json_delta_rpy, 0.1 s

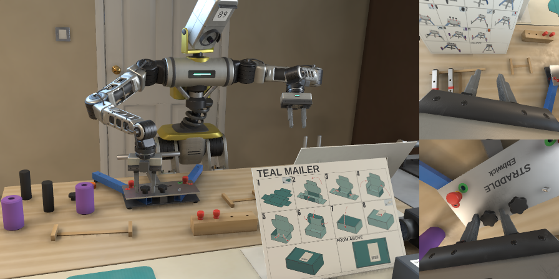R 495 -305 60, 0 0 -100, 24 97 0, 43. L 457 276 253, 57 -15 -81, -26 -97 -1, 36. Base. Camera 1925 -550 670, -91 30 -28, 30 95 4

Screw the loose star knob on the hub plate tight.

{"right": {"rotation": {"roll": -0.1, "pitch": 0.0, "yaw": 1.5}}}
